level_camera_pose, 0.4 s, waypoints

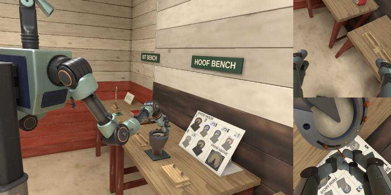R 157 479 1187, 50 75 43, 8 -53 84, 0, tips 0 -6 144, 12 9 146, -12 0 143. L -455 395 1394, 33 75 58, 95 -25 -21, 126, tips 0 75 145, 12 -74 147, -12 -74 147. Base. Camera 675, 1 22 97, 100 -4 0
R539620547550575543508447584000t500500500i500500500m500500500 L386599599533575558595475479126t500500500i500500500m500500500 B500500500

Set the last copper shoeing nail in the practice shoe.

R539622547t500515493i500479489m500493496 Li500501500m500501500
